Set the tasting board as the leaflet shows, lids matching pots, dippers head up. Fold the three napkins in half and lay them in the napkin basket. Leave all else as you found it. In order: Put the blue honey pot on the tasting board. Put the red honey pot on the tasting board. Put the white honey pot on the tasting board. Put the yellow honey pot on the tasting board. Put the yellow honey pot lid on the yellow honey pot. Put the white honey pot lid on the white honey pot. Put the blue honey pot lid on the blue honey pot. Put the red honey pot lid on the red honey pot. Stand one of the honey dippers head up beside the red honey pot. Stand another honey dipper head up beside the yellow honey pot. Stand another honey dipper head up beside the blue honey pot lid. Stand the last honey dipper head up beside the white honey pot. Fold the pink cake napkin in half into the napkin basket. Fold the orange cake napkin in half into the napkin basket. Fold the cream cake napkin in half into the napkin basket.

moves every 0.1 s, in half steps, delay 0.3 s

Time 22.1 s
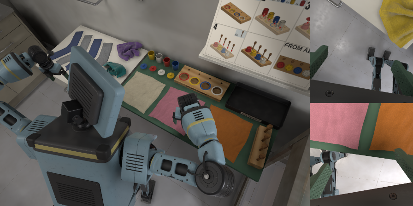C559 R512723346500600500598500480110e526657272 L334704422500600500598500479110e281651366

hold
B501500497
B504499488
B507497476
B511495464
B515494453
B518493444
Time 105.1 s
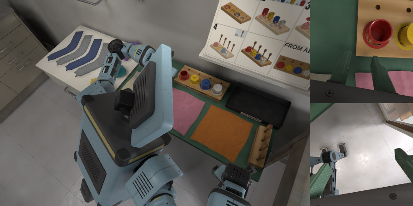C559 R544723274500600500558500419110e504656210 L496735440529590531573500432034e412693462

L423518570500488500500
L425518570500488500500
L435520561500490500500
L445522553
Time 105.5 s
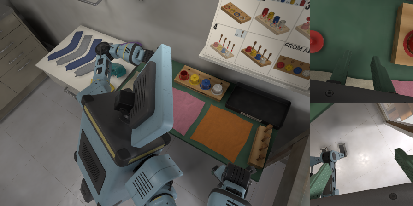C559 R544724275500600500558500419110e504656210 L479738455526591533579500439034e391697462

L461522541
L475520531500498500500
L486514516
hold
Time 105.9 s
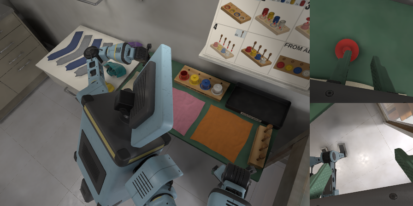C559 R544723275500600500558500419110e504656210 L466742467524591535582500443034e376698459

hold
hold
hold
L502510502
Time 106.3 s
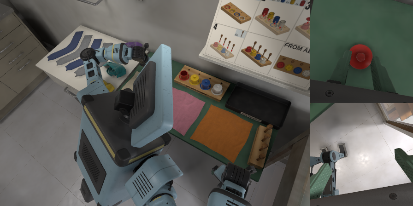C559 R544723275500600500558500419110e504656210 L463745470524591535583500444034e374699458

L502522504
L502528504
L502526502
L500516500
hold
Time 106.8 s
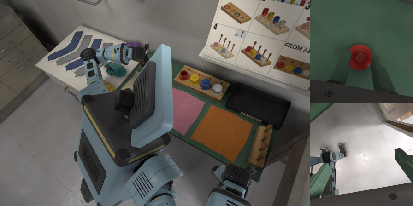C559 R544723275500600500558500419110e504656210 L463748470524591535583500444034e374700458

hold
L500500500500500500495
hold
L500500500500500500495
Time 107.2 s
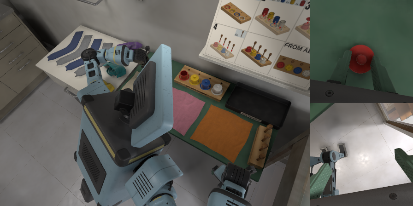C559 R544723275500600500558500419110e504656210 L464750471524591535583500444034e374700458

hold
L500500500500500500495
hold
L500500500500500500495
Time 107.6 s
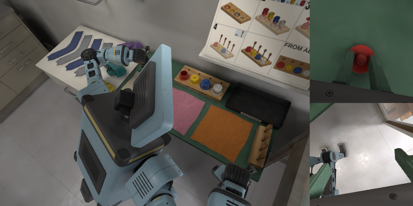C559 R544723275500600500558500419110e504656210 L464750471524591535583500444025e374700458

hold
L500500500500500502495
hold
L500500500500500500495
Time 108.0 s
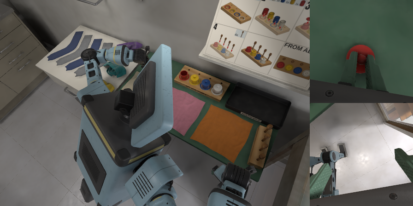C559 R544723275500600500558500419110e504656210 L464750471524591535583500444016e374700458

hold
hold
L502480498
L506462496e506486504
L526454487
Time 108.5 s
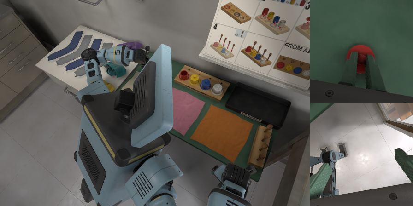C559 R544723275500600500558500419110e504656210 L464750471524591535583500444015e374700458

L546456477
L561462471
L565466471
L569474467502504500500
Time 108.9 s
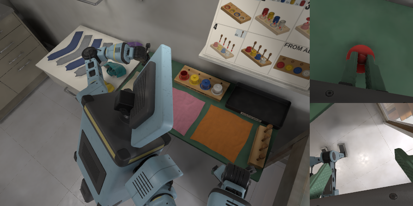C559 R544723275500600500558499419110e503657210 L469742468524591535583500444015e380698460

L569482463502508500500e578486508
L571484463500508498500e574486504
L571484463500508498500e574484500
L571484463500506500500e580488496
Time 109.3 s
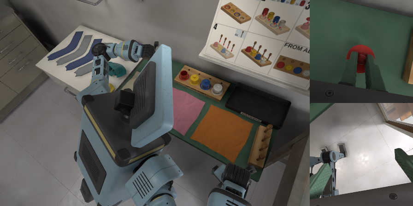C559 R544723275500600500558499419110e503657210 L483736461524591535581501442015e397695463

L571486463500506500500e580490492
L571494461500508500500
L569498461500508500500
L561500463500508498500
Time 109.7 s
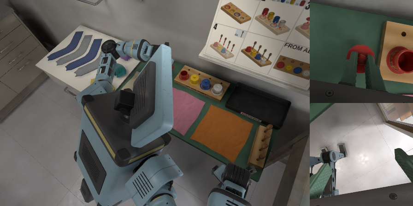C559 R544723275500600500558499419110e503656210 L499733453526591533578500438015e414693462

L553502467500506498500
L541504475500504500500
L530504483
L516504492
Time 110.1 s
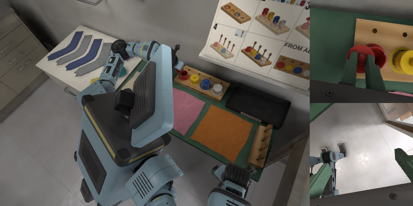C559 R544723275500600500558499419110e504656210 L512733445528591532575500434015e428693459

hold
hold
hold
L498502500
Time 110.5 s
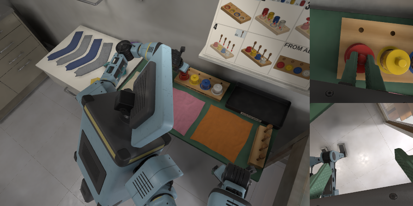C559 R544723275500600500558500419110e503656210 L517734442528591531574500433015e432693458

L498504500
L498506502
L500508502
L500508500
L500508500e500498500
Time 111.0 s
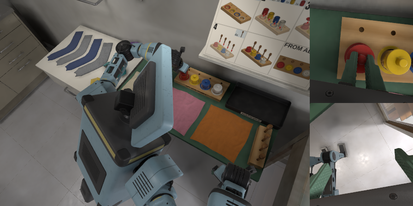C559 R544723275500600500558500419110e503656210 L516735443528591531574500433015e432693458

L500508500e500498500
L500506500e500500500
L500506500
L500508500
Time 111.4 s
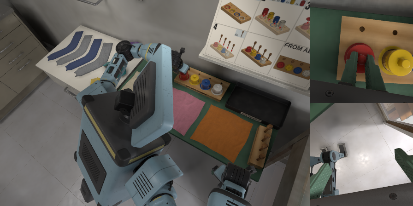C559 R544724275500600500558500419110e503657210 L516736443528591531574500433015e432693458

L500510500
L500500500500500500500
hold
hold
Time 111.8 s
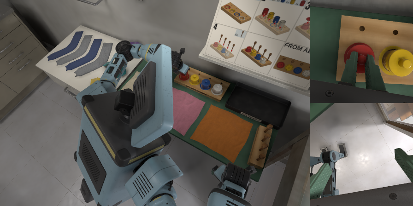C559 R544723274500600500558500419110e503657210 L516737443529591531574500433015e432694458

hold
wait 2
L500500500500500500520
hold
hold
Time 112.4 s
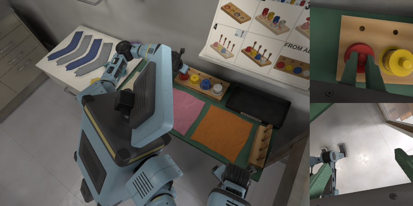C559 R544723275500600500558500419110e503657210 L516737442528591531574500433015e432694458

hold
hold
L496496496
L490488490
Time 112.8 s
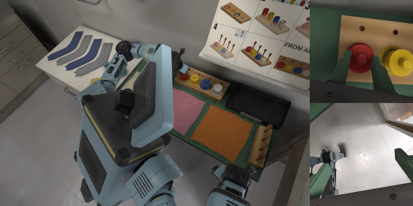C559 R544723275500600500558500419110e503657210 L516737442528591531574500433035e432694458

L482482480
L473480471
L477486474
L490494488
hold
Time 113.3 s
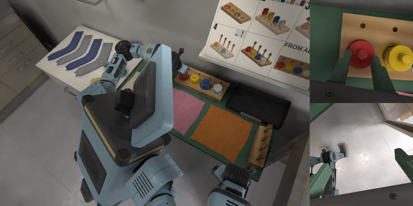C559 R544723275500600500558500419110e503657210 L513734439528591531574500433035e430693458

hold
B499500502
B496501512
B491502528
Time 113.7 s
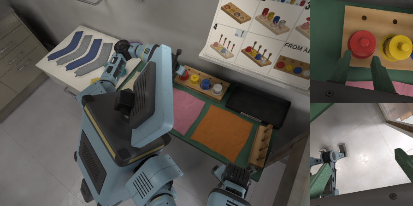C559 R544723275500600500558500419110e503657210 L511733437528591531574500433035e430692458

B485503544
B480504557
B478504565
B477504568
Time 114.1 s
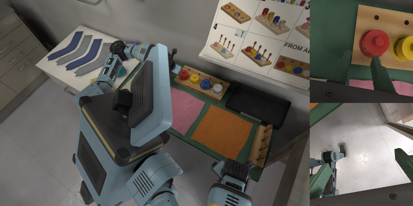C559 R543724282500600500564500423110e508657215 L499733442526591533579500439035e416692457

B478503565
B481503558
B485503545
B490502529
